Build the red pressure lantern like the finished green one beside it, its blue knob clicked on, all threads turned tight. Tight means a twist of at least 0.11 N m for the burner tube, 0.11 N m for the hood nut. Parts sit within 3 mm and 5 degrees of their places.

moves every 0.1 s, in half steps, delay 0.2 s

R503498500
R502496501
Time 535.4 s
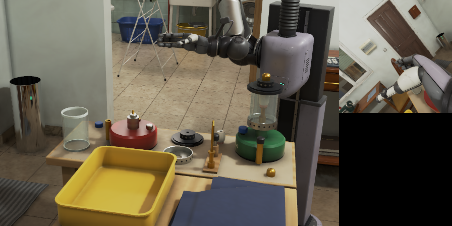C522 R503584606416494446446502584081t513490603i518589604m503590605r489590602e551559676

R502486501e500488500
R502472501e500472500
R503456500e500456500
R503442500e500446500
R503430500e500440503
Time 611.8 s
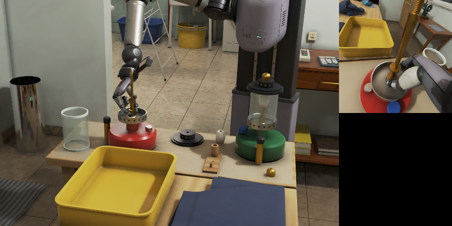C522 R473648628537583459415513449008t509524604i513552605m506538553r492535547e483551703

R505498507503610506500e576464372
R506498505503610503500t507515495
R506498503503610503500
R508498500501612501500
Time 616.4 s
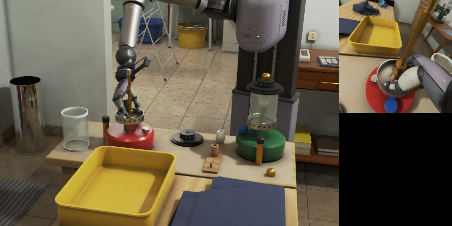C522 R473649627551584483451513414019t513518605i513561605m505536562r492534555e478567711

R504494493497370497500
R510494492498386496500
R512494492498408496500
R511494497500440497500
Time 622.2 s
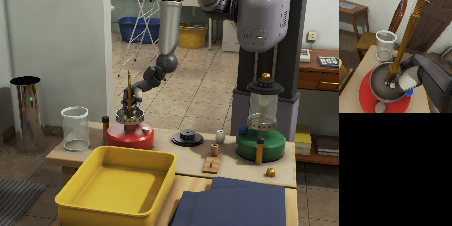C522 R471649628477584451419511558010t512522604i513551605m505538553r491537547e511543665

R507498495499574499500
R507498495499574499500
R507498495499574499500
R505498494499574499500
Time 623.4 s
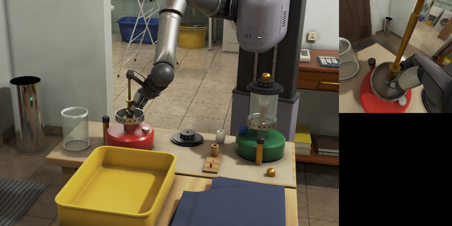C522 R472649627447584490499512599010t512523604i513552605m505538553r491537547e510559659

hold
R501498501500498500500t502506499i500495499
R501498501500494500500t501500500i500499500
R501498501500492500500t500498500i500501500
R500498503500490500500t500497500i500503500
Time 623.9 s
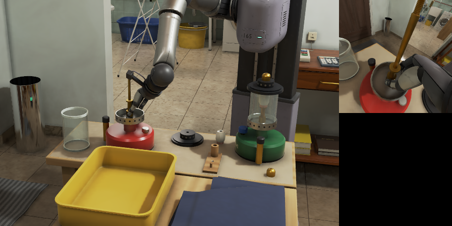C522 R472649627447584490499511599010t512523605i513552606m505538553r491537547e510559659

R500498503499482499500t500496500i500504500
R500498503499468499500t500495500i500507500m500500502r500499502
R499498504499440501500t501498500m500499505r500498505
R497496506499412501500m500500505r500498505e515438516
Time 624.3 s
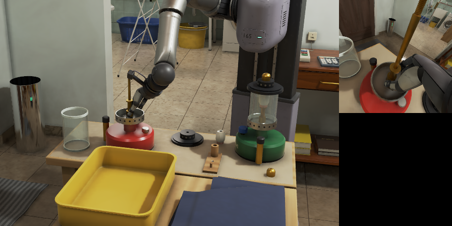C522 R471649627449584484489512599017t512518605i513557606m505538553r491536547e509557660

R496496507500394500500t500501500m500500505r500498506
R496496507500386500500m500500504
R496498507501384499500m500499503
R497500506503384497500m500499503r500500502
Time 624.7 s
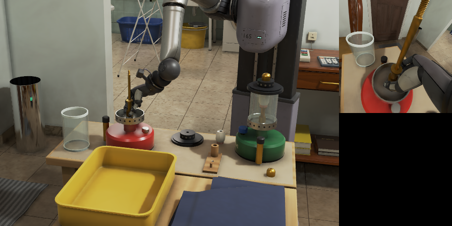C522 R470648627462583460441512580019t513518605i513561606m505537559r491534554e512547662

R499500507504384498500
R500502506503382497500
R500502503501380499500
R497500497499380499500
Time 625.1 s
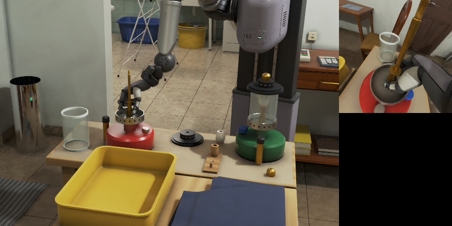C522 R470648627490584447407511536019t513517605i513561606m505536562r491534556e510542667

R497498494499380499500
R498498493497380500500
R497498492497382503500
R491498495499386504500e423632659
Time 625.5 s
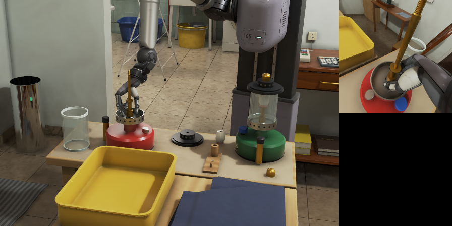C522 R471649626531584455408514464018t512518605i513561606m505536562r491534556e489546692

R483498498500388506500e447642614
R479494500497386506500e471626552
R483494501497384503500
R493492496496382499500
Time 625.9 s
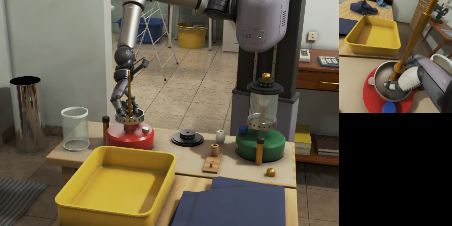C522 R471650626550585482448514416018t512518605i513561606m505536562r491534556e478566711

R503492494496394496500
R510494492496410496500
R510494495497440497500
R507496498499466499500
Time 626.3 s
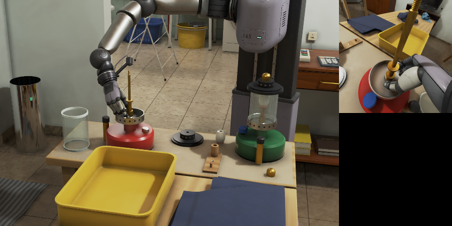C522 R470649626552584513504513401018t512518605i513561606m505536562r491534556e479577699

hold
hold
hold
hold
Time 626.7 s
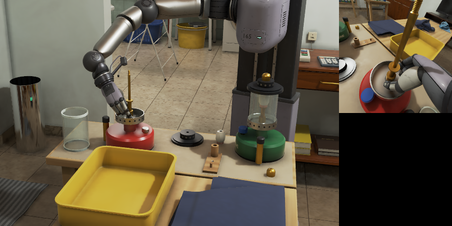C522 R470649626551584520519512402018t512518605i513561606m505536562r491534556e481579694

hold
hold
Re504484490
Re505478483
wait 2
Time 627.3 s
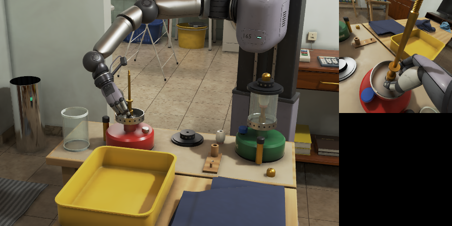C522 R470649626551584520519512403018t512518605i513561606m505536562r491534556e481577693

hold
hold
R501498501
hold
hold
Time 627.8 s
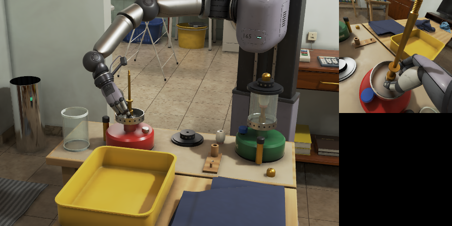C522 R470649626551584520519512402018t512518605i513561606m505536562r491534556e482576692

Rt500506500i500494500
hold
Rt500506500i500494500
Rt500505500i500493500
Rt500499500i500494500
Rt500503499i500497499
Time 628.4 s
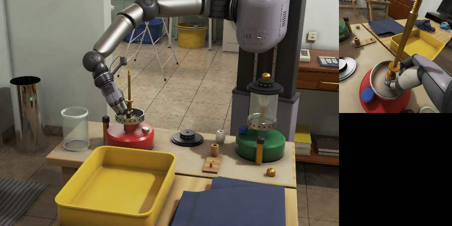C522 R470649626551584520519512402010t512523605i513555606m505536562r491534556e482576692

Rt501508498i501493498m500500499r500500499
Rt501513496i502490496m500500497r500500497
R501498501500502500500t501514496i502488496
R501498501500512500500m500500497
R501496501500526500500t501512497m500500497r500500498
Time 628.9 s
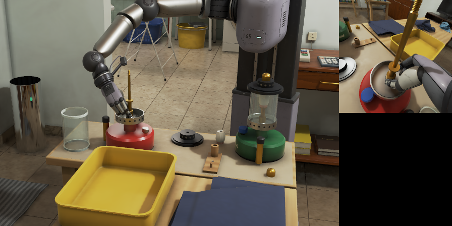C522 R470649626551584520519512402009t513524604i513553606m505537561r491534554e482576692

R502496504499544501500r500500498
R500496506499558501500m500500497r500500498
R500498506499566501500r500500498
R500498506500570500500
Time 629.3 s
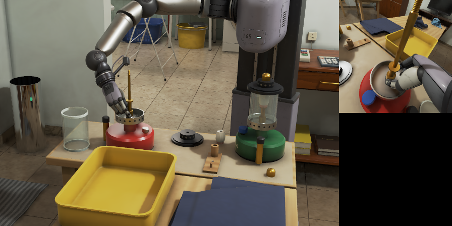C522 R470649626553584509499512401008t512524604i513553605m505537557r491534551e480572699

R502498507500570500500m500500498r500501498
R502498507500572500500
R503498506500572500500
R503498506500572500500m500501498r500501498
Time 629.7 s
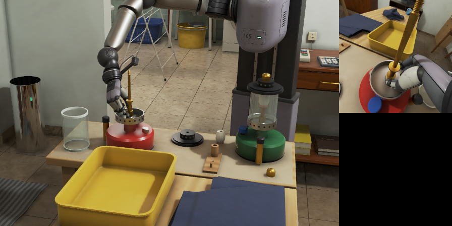C522 R470649627553584489461512409008t512524604i513553605m506537555r491534549e479566708

R503498506500570500500
R503496506499570501500
R503496506499570501500
R503496506499572501500
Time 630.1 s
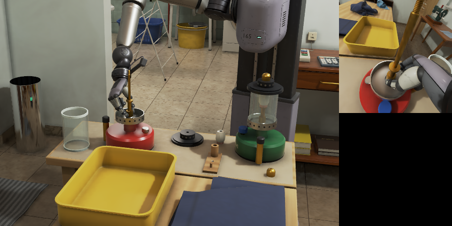C522 R470649627545584469429512430009t511524604i513553605m506538553r491535547e480558709

R503498506501572501500t504512497r500501500
R504498504501572501500
R504498504501572501500
R504496504501570501500
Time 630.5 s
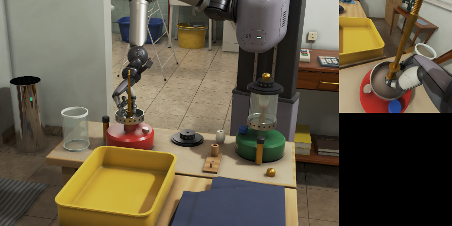C522 R470649627532584456410512459009t511524604i513552605m506538553r491536547e483552703

R503496503501570501500
R504496501500570503500
R507498501500572503500
R507498501501572501500t504513497i501491497
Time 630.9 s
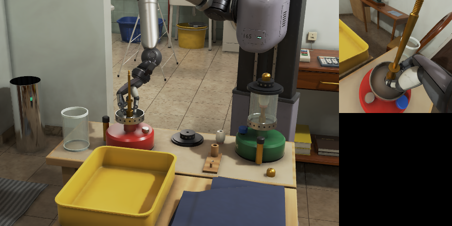C522 R470649627512584447401513497009t511523605i513552605m506538553r491536547e488547692

R506498500500572500500
R506498500500570500500
R507498498500570500500
R506498497500570500500
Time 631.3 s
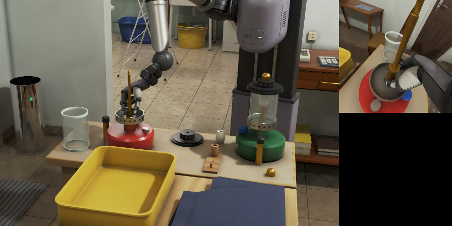C522 R471649628491584447407512535010t511522605i513551605m506538553r491536547e493546682

R506498497500572500500
R507498495500572500500t505514496
R507498495500572500500
R505498494500572500500
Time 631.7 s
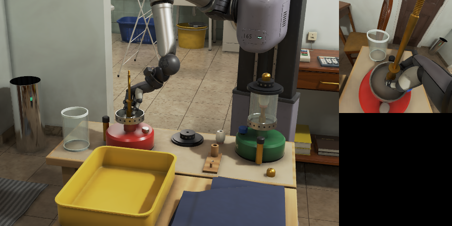C522 R471649628469584456431512572010t511522605i513551605m506538553r491536547e498550673

R505498494500572500500
R505498494500568500500
R504498496499558499500
R501498496497544500500
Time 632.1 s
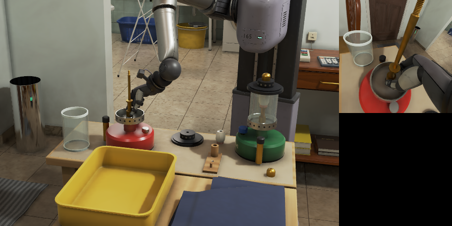C522 R471649628454584472464511593009t511523605i513551605m506538553r491536547e501556667

hold
hold
hold
R500498500500502500500
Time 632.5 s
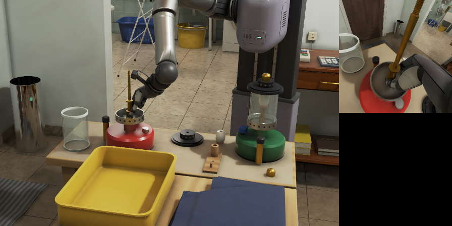C522 R472649627450584481482511598009t511523604i513552605m506538553r491536547e501559665

Rt506513496
hold
hold
R497496500497496500500t503509498i500494498
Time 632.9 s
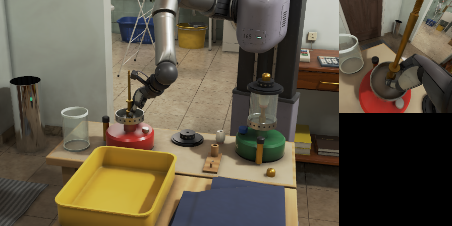C522 R472649627449584482483511598009t512523604i513552605m506538553r491536547e502560665

R497496500497494500500t500502500i500499500
R497496500497492500500t500499500i500501500
R497498500499488499500t500498500i500502500
R499498501499478499500t500497500i500503500
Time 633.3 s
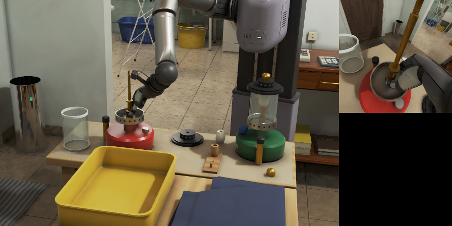C522 R471649628450584480481512598011t512522605i513553605m506538553r491536547e501559665

R499498501500464500500t501495500i500506500m500500501r500500501
R499498504500436500500t501497500i500506500m500499504r500499504
R496498504500408500500t501499500m500500505r500499504
R495498506500388500500m500500505r500499504
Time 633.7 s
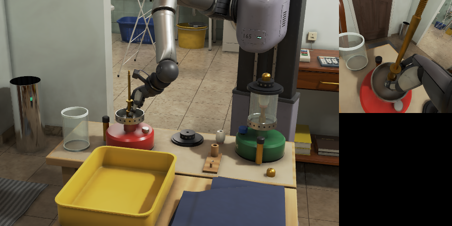C522 R471649627454584471464512593018t512517605i513558605m506537554r491536548e500556668

R495498506500378500500i500501500m500500505r500499504e469452567
R497500506501376499500m500500504r500499504e461464575
R499500504501374499500m500499503
R499500501501374499500
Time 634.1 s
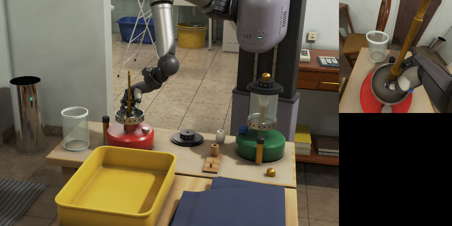C522 R470648627475584451421512560019t513518605i513560605m506537560r491535553e498549674

R499500499501374499500
R498498496500374500500m500500501
R498498496500372500500
R497500494499372501500
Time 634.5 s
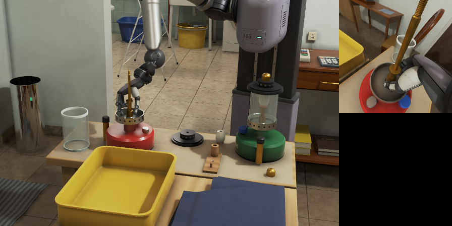C522 R470649626518584449402513486018t513518605i513560605m506536562r491534555e488547693

R494500495500372503500
R491500498500374503500e462608568
R486498501500376503500e477602525
R487496499499376501500
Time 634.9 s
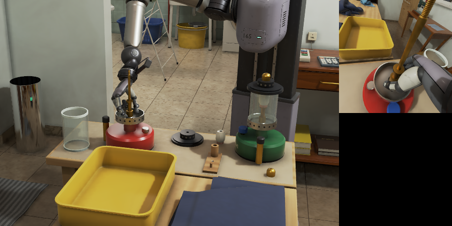C522 R472649625545584469429513431018t513518605i513560605m506536562r491534555e481556706

R493494496497378500500
R501494493499392499500
R505496494497414497500
R508496497497446497500
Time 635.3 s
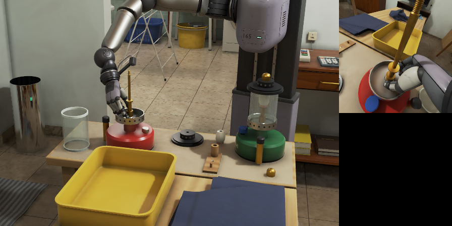C522 R470649626553585508495513401018t513518605i513560605m506536562r491534555e479573700

R507496501499472499500
hold
hold
R503498500
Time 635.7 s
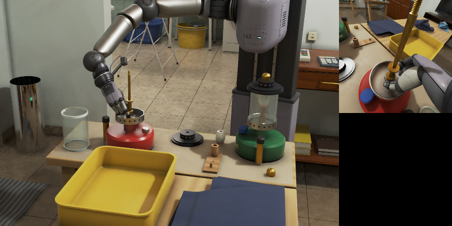C522 R470649626550584519518512402018t513518605i513560605m506536562r491534555e481577693

hold
Rt500505500i500496500
Rt500506500i500495500
Ri500495500
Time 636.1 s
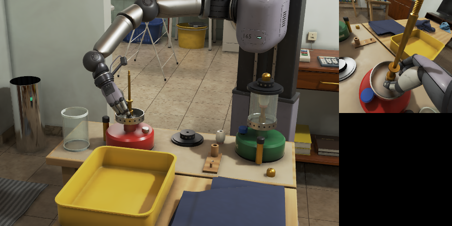C522 R470649626550584520519512402017t513519605i513560605m506536562r491534555e481577693

Rt500505500i500495500
Rt499500500i500495500
Ri500495500
Rt500504499i500498499
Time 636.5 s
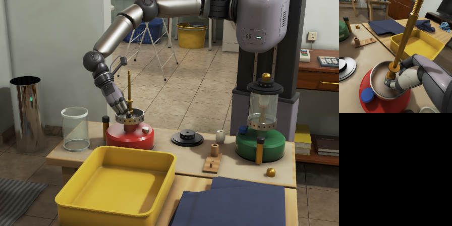C522 R470649626550584520519512402010t513522605i513554605m506536562r491534555e481577693

Rt501509498i501495498m500500499
Rt501514497i501491497m500500497r500500498
Rt501515496i502490497
R503498500500502500500t501513496m500500497r500500498
R503498500500510500500m500500497r500500498
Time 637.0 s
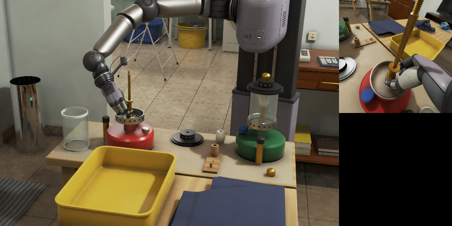C522 R470649626550584520519512402008t513524605i513553605m506536560r491534554e481577693

R501498501500524500500i501489497r500500498
R500498503500540500500m500500497r500500498
R500498506500556500500
R500498506500564500500t502513497i502490497m500500497r500500498
